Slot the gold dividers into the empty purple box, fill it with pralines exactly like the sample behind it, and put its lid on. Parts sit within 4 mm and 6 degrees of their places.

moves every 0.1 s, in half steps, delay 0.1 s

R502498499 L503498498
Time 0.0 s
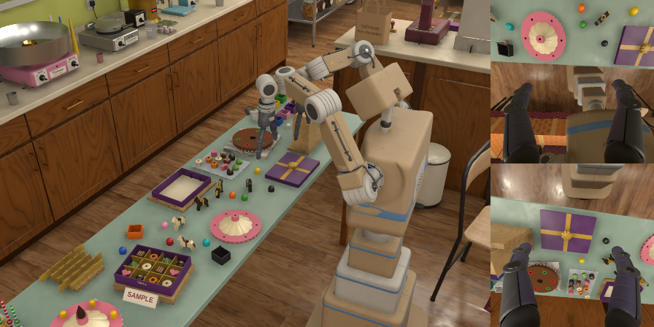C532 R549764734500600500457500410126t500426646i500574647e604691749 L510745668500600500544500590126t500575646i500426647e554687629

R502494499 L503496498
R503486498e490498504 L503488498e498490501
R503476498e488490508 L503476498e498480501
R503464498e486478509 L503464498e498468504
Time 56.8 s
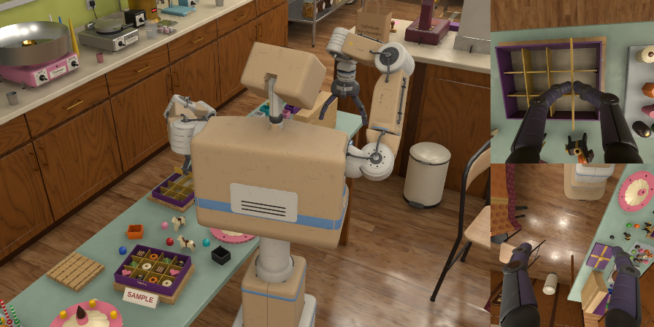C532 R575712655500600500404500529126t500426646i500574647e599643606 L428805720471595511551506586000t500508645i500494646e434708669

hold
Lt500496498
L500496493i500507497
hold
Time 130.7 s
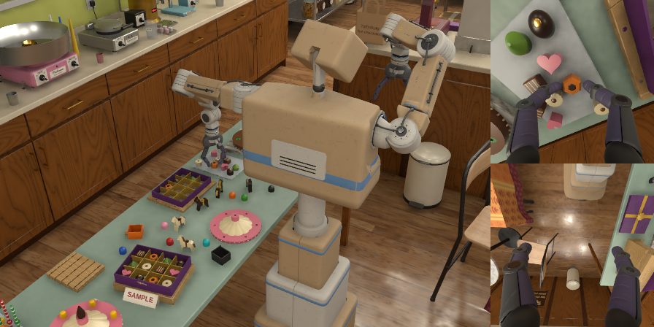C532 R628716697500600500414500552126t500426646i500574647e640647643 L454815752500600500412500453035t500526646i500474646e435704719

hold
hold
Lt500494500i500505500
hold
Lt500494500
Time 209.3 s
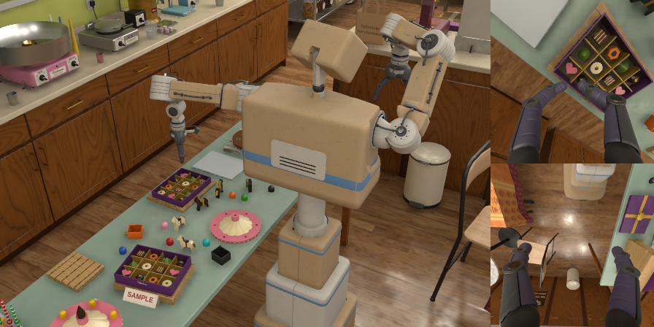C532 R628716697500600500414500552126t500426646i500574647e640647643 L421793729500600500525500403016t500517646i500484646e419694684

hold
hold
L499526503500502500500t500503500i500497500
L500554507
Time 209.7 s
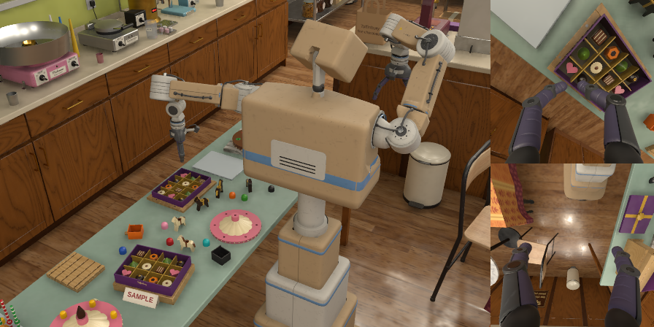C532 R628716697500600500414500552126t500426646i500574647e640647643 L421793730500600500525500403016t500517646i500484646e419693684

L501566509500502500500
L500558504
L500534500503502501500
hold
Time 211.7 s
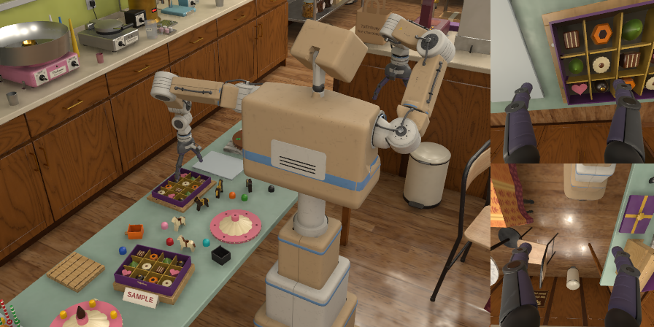C532 R628716697500600500414500552126t500426646i500574647e640647643 L429806728504600504436506424126t500575646i500426647e420694689

L515498493503552498500
L516496492502552496500
L516496492502552496500e502498506
L514496491501550497500e502502506
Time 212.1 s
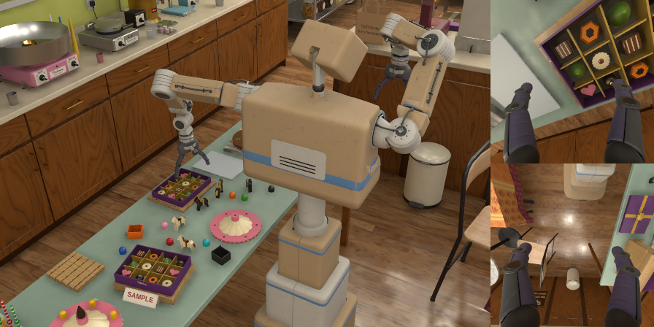C532 R628716697500600500414500552126t500426646i500574647e640647643 L432806727508600504412509453126t500575646i500426647e420692690

L515498490501552497500e502504506
L515498490501552497500
L515496493502552496500
L516496495501552497500
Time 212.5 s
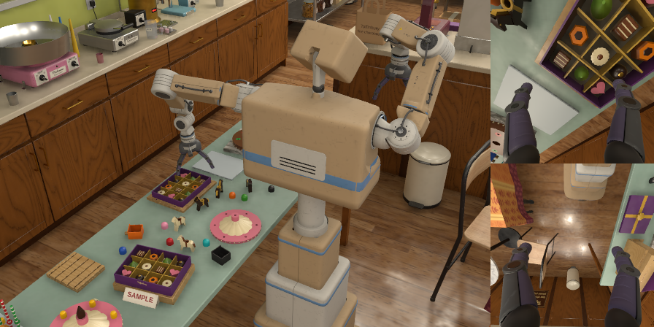C532 R628716697500600500414500552126t500426646i500574647e640648643 L435806726511599501401511488126t500575646i500426647e421692691

L516496492500550496500
L516494492500546496500
L513492494501538497500
L507494496500522500500
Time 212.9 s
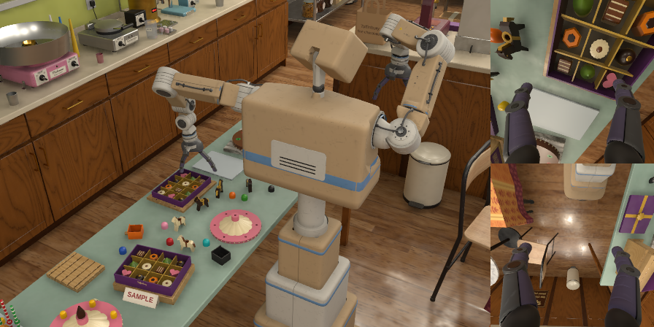C532 R628716697500600500414500552126t500426646i500574647e640648643 L438805725513599497403514522126t500575646i500426647e421692693

L502496496
hold
hold
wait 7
L501512497
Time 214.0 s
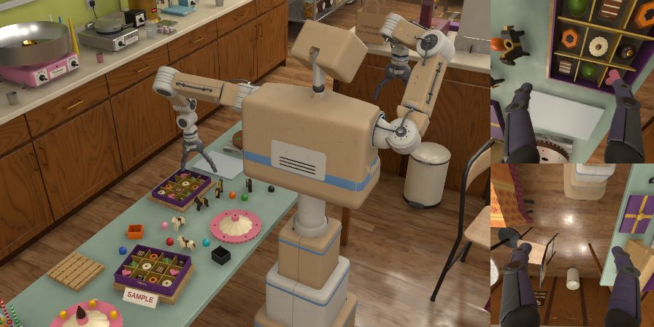C532 R628716697500600500414500552126t500426646i500574647e640648643 L439805725513599496405514528126t500575646i500426647e422691694

L499524498
L499524498
L499516498
L501508497
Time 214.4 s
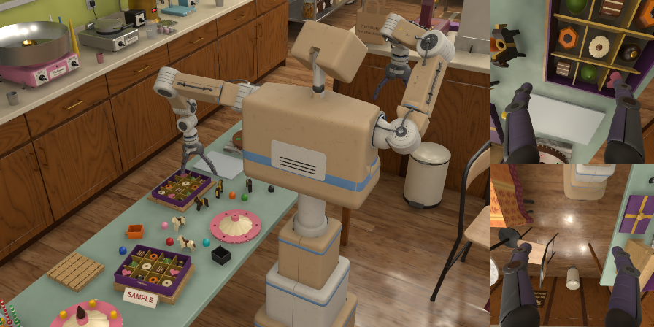C532 R628716697500600500414500552126t500426646i500574647e640648643 L439809725513599496405514528126t500575646i500426647e422693697

L502504496
hold
Lt500499500
L500498500
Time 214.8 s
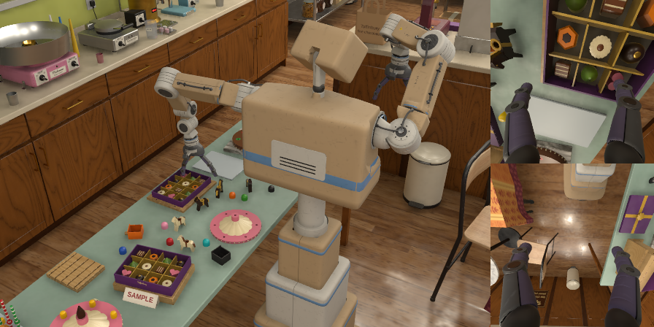C532 R628716696500600500414500552126t500426646i500574647e640648643 L439811725513599496405513528126t500576646i500426647e423694698

L498498501t500498500
L499498503
L499498503
L501498502
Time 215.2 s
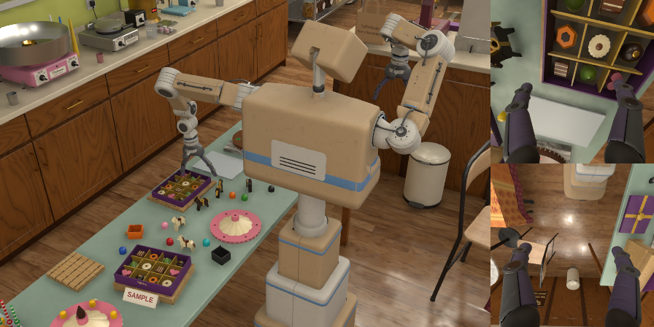C532 R628716697500600500414500552126t500426646i500574647e640648643 L439811725512599496405513528126t500575646i500426647e423694698

L502496499
L502486496t500499501
L501474494
L502462492
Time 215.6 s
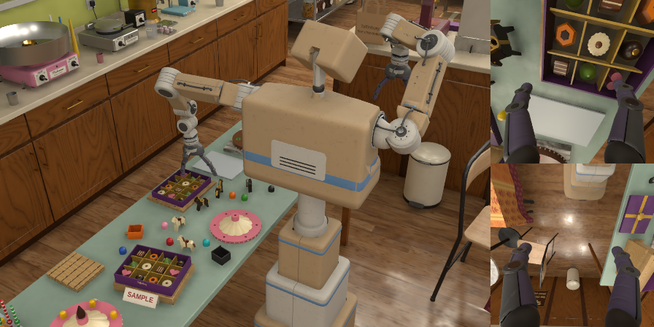C532 R628716697500600500414500552126t500426646i500574647e640648643 L439810726513599496405513528126t500574646i500426647e423694698

L502460492t500501500
L500472493
hold
hold
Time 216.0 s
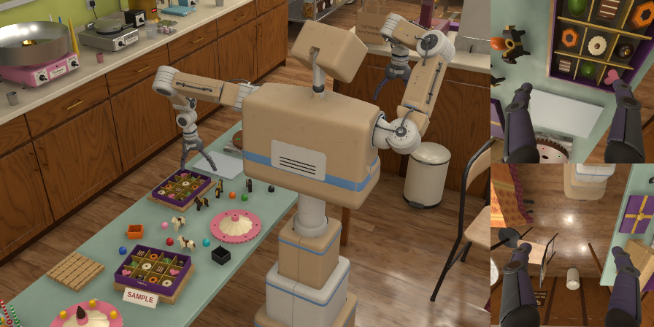C532 R628716696500600500414500552126t500426646i500574647e640648643 L439803725513599496405513528126t500575646i500426647e422690693

L502498499
L503492498t500494500i500506500
L515474502t500488500i500512500e497498492
L532458506t500489500e497496488
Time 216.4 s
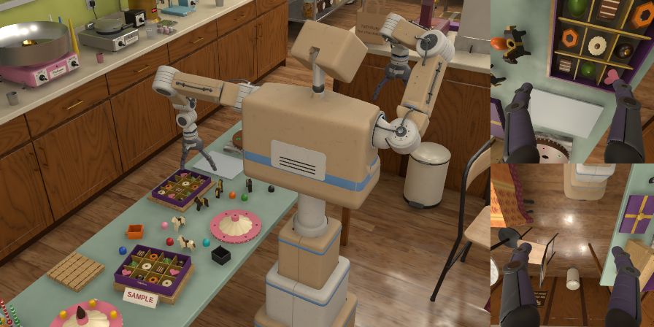C532 R628716697500600500414500552126t500426646i500574647e640648643 L439803725513599496405514528126t500573646i500427647e422690693

L558464513501500502500t500491499i500510499
L579482521t500493499i500510499
L590494526499500503500t500494500i500511500
L593498524500500504500t500494500i500512500
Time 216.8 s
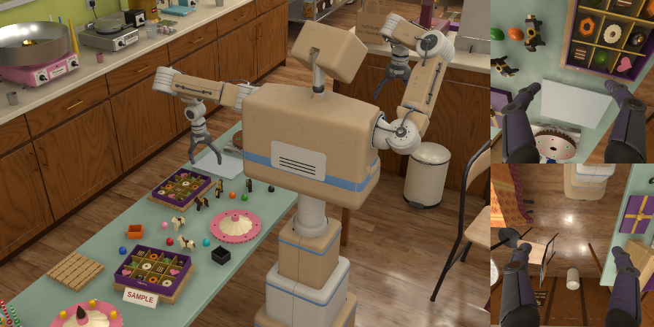C532 R628716696500600500414500552126t500426646i500574647e639648643 L450797728512599497405512528101t500560646i500442647e422691694

L594498521t500494500i500512500
L593498519502500503500t500493500i500512500
L593496519t500492500i500512500
L592496518500500504500t500492500i500512500
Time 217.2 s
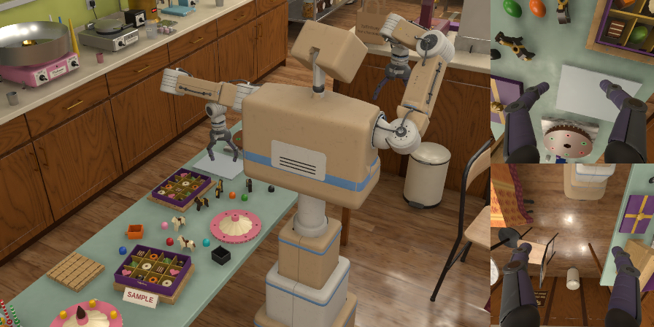C532 R628716697500600500414500552126t500426646i500574647e640648643 L469797733509600497404510528080t500552646i500456647e427698707

L593498516500500504500t500492500i500505500
L595498515502500503500t500492500i500505500e567538576
L594496514502500503500t500491500e571530571
L593496512t500499500i500503500e582524569
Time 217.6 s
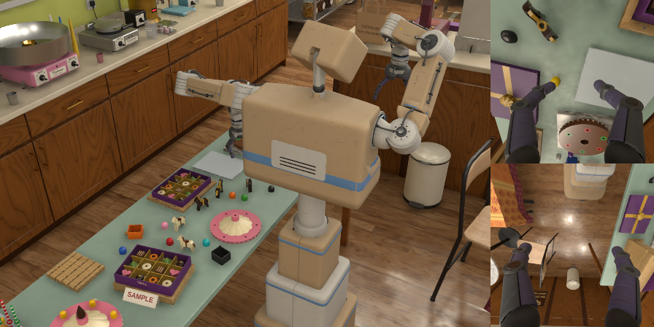C532 R628716697500600500414500552126t500426646i500574647e640647643 L488797737507600498404507528060t500542646i500465647e438706722

L595498511500500504500t500496499i500509498e587522566
L595496511t500495500i500501500e596506562
L595496508502500503500t500495500e603490558
L595496508502500503500t500500501i500498500e608480550
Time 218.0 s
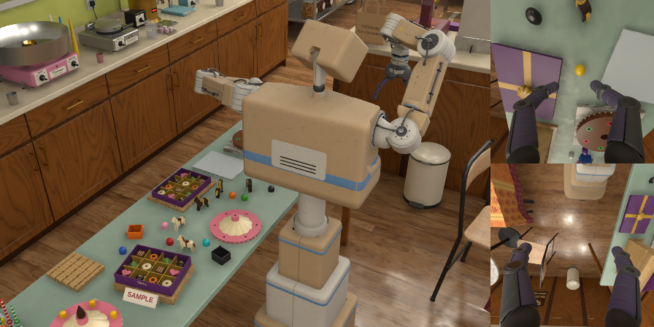C532 R628716697500600500414500552126t500426646i500574647e640647643 L505797740504600498404505528050t500537646i500471646e456710736

L593496505t500499500i500498500e608474540
L596498505502500503500e610474532
L591502506502500503500t500498500e607490520
L586510505502500503500
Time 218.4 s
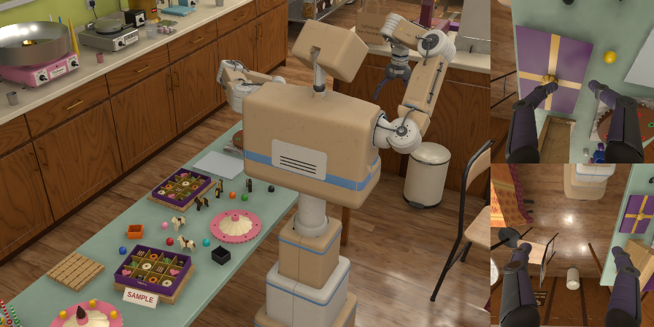C532 R628716697500600500414500552126t500426646i500574647e640647643 L527797742501600499404501528049t500534646i500469646e478705744

L564528500
L537542498
L513532499
hold
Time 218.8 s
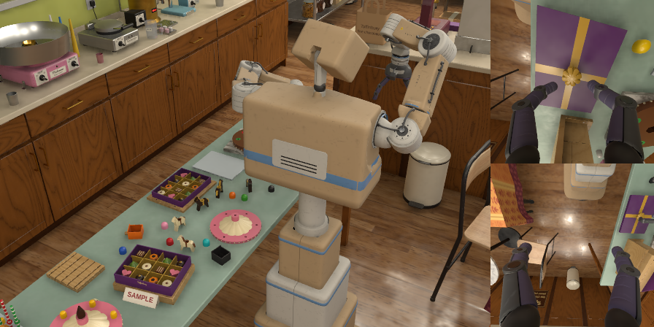C532 R628716697500600500414500551126t500426646i500574647e640647643 L540803743499600500404499528048t500533646i500468646e494708745

hold
hold
L501496497
hold
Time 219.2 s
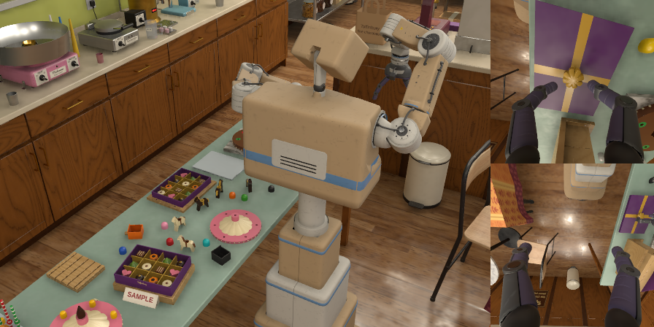C532 R628716697500600500414500552126t500426646i500574647e640647643 L541805743500600500404500528048t500533646i500468646e494710745

L501506497
L497524499
L497538499
L499538498
L498528497
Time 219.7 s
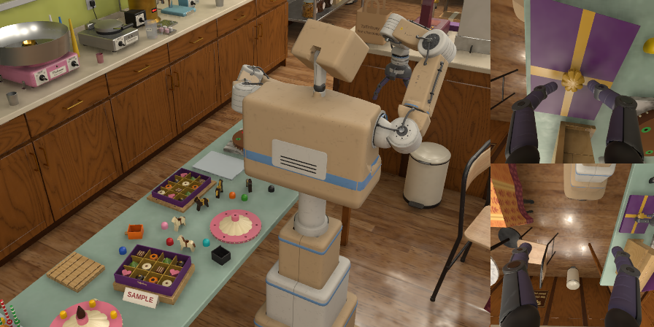C532 R628716697500600500414500552126t500426646i500574647e640647643 L541810743500600500404500528048t500533646i500468646e495713744

hold
L501500497
hold
hold
Lt500495500i500505500
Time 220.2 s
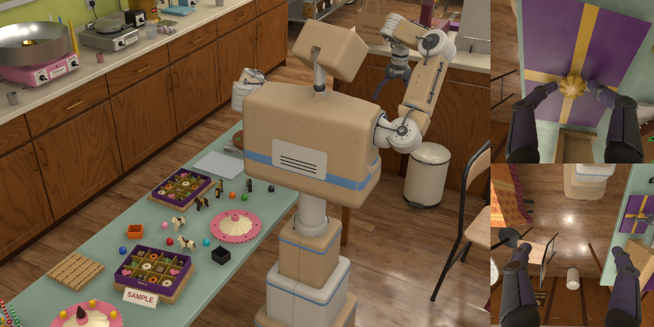C532 R628716697500600500414500552126t500426646i500574647e640647643 L540814743500600500404500528048t500533646i500468646e495715744

hold
Lt500495500
Lt500495500i500504500
Lt500495500i500504500
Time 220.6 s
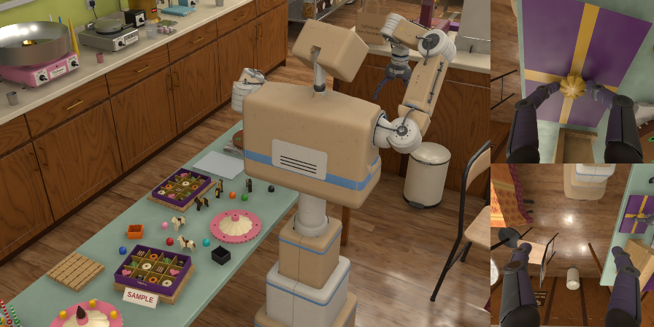C532 R628716697500600500414500552126t500426646i500574647e640647643 L540814743500600500404500528038t500528646i500473646e495715744

Lt500495500i500504500
Lt500499500i500501500
Lt500493497i500510497
Lt500487495i500520493
Lt500483494i500525491
L501480497
L501452497
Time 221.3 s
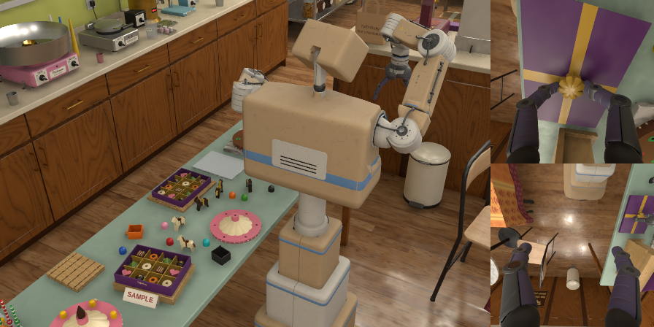C532 R628716697500600500414500552126t500426646i500574647e640647643 L540814743500600500404500528031t500523646i500476646e495715744

L493420497
L486392497e480426510
L457400496e457418506
L411440495e418446498
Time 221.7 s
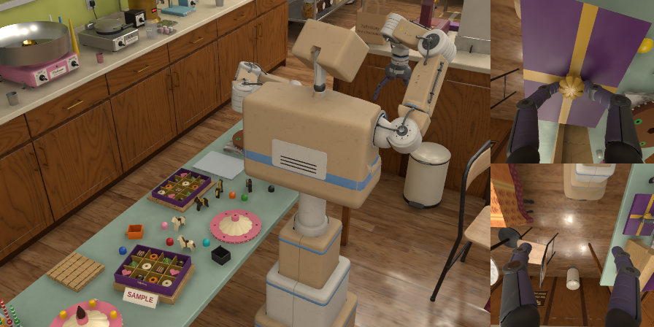C532 R628716697500600500414500552126t500426646i500574647e640647643 L539800743500600501404500528031t500523646i500476646e492706745

L377476493
L366496490
L369498488498500501500
L369498484
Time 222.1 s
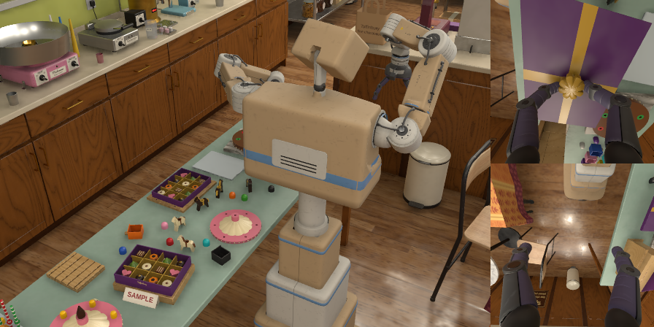C532 R628716697500600500414500551126t500426646i500574647e640647643 L518792743500600500404500528031t500523646i500476646e470699743

L372496477
L373496472
L374496466
L375498463
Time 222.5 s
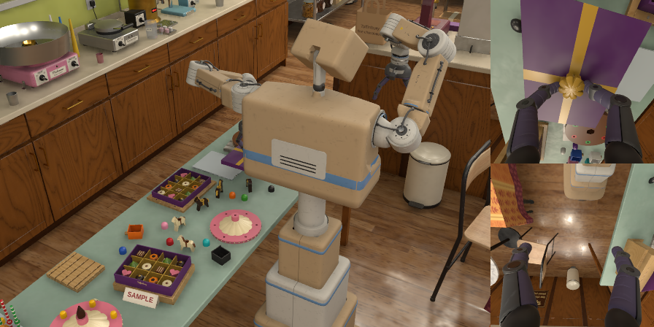C532 R628716697500600500414500552126t500426646i500574647e640647643 L491792739500600500404500528031t500523646i500476646e444700728

L374498459
L379498451
L380496446e443488377
Re496502505 L381496443e460472381
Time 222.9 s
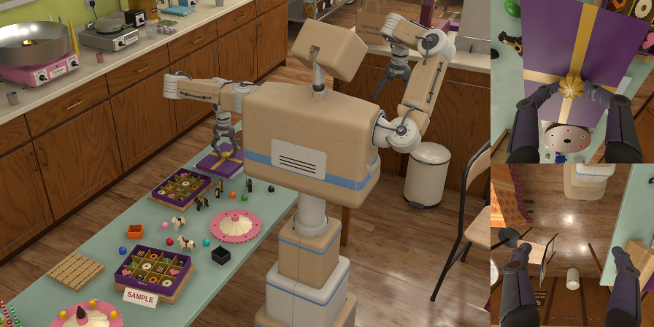C532 R628716697500600500414500552126t500426646i500574647e640647643 L465792731501600500404501528031t500523646i500476646e425702703

L384496441e474472384
L387496437e484480385
L390502435
L395514432
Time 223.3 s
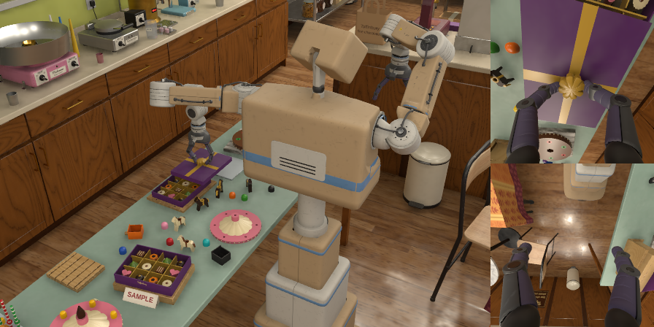C532 R628716696500600500414500552126t500426646i500574647e639648643 L440792719500600500404500528031t500523646i500476646e418697678

L417532444
L452546466
L483542487
L497520495
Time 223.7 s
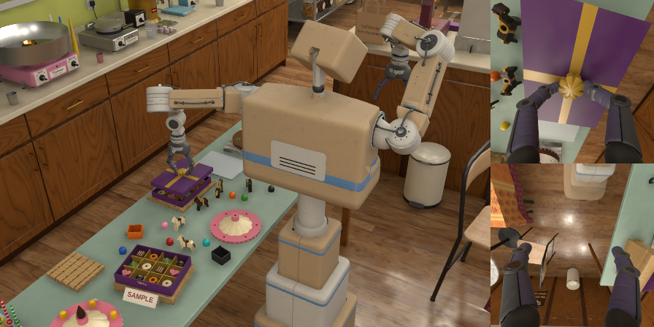C532 R628716696500600500414500552126t500426646i500574647e639648643 L423799709500600500404500528031t500523646i500476646e418696666

hold
hold
hold
L495502496502498499500e500508496
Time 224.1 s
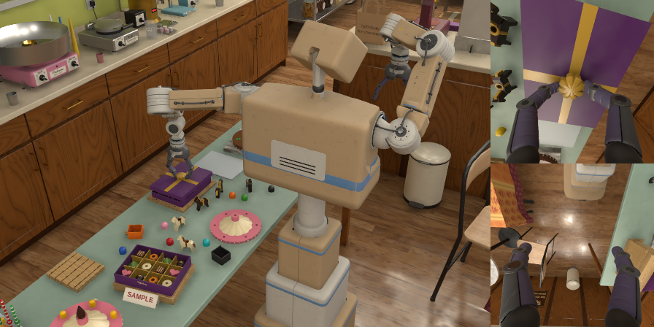C532 R628716697500600500414500552126t500426646i500574647e640648643 L422802708500600500404500528031t500523646i500476646e418697666

L492508495e501514497
L495510496
L501510497
L502510499501500502500
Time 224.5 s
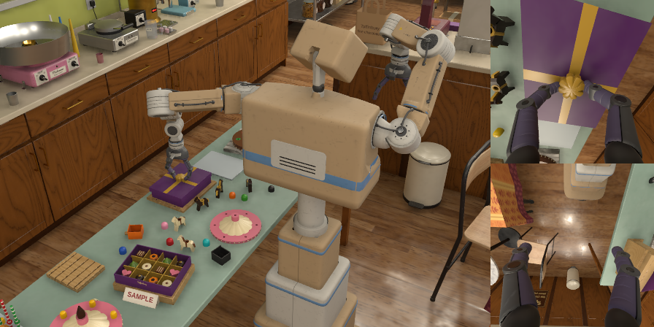C532 R628716697500600500414500552126t500426646i500574647e640647643 L421804708500600500404500527031t500523646i500476646e418699666

L501512497
L501512497
L501510497
L501506497
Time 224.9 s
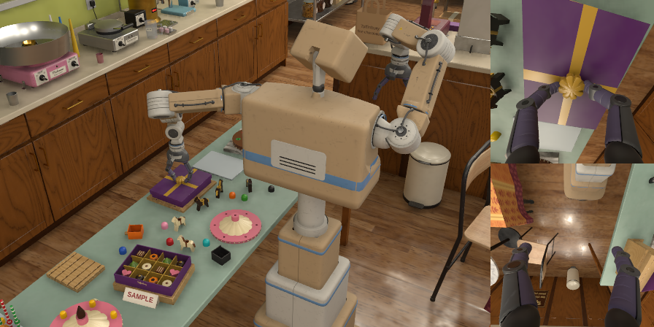C532 R628716697500600500414500552126t500426646i500574647e640647643 L421807708500600501404500527031t500523646i500476646e418701667

L501504497
hold
hold
hold
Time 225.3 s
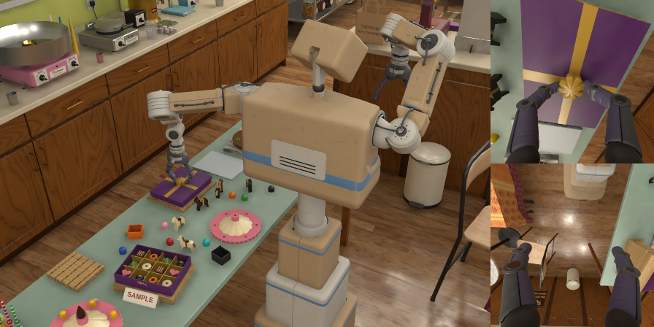C532 R628716697500600500414500552126t500426646i500574647e640647643 L421808708500600501404500527031t500523646i500476646e418702667

Lt500492498i500513497
Lt500501500i500501500
Lt500502500i500498500
Lt500504500i500496500
Lt500507500i500493500
Lt500507500
Li500497500
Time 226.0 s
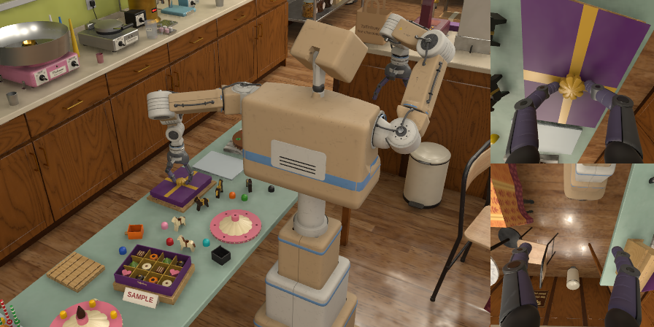C532 R628716697500600500414500552126t500426646i500574647e640647643 L421808708500600500404500527040t500528646i500471646e418702667

Li500499500
L501484497
L501458497
L501430497
